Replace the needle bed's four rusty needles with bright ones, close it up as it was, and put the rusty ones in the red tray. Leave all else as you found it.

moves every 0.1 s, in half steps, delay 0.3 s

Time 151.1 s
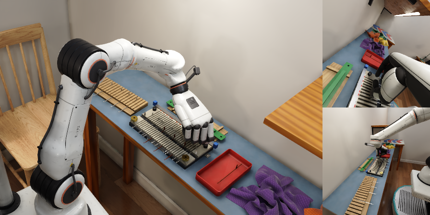C539 R540720485508599494559490420001t525550655i525585657m509561605r486558592l470556584e455616437

R432506540
R457504525
R483502510500500504500
hold
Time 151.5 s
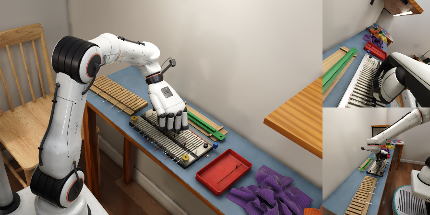C539 R520721498507599493560490421002t525550655i525585657m509561605r486557594l470556584e452617442

hold
hold
hold
hold
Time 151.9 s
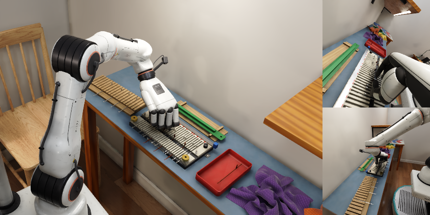C539 R516722501506600492560490421002t524549655i525585657m509561605r486557594l470556584e451618443

R502498496
hold
hold
hold
R501508498
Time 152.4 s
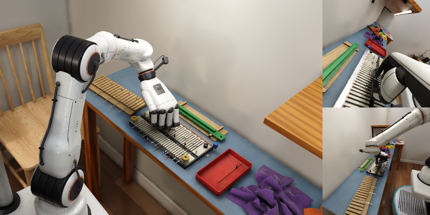C539 R516722501505600493560491421002t524549655i525585657m509561605r486557594l470556584e452618442

R501518498
R499522497
R498516499
R500508500
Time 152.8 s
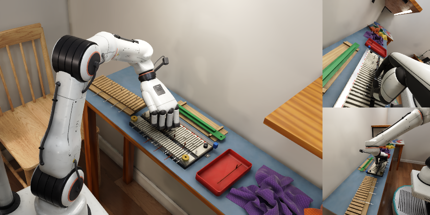C539 R517724501505600492560491421002t524549655i525585657m509561605r486557594l470556584e452618443

hold
hold
Rt500503500i500497500
Rt500505500i500495500
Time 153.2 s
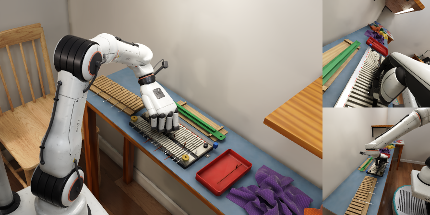C539 R517726501505600493560491421002t524549654i525585657m509561605r486557594l470556584e452618444

hold
Rt500504500i501494499
Rt500503500i501494499
Ri501495500
Rt500503500i500496500
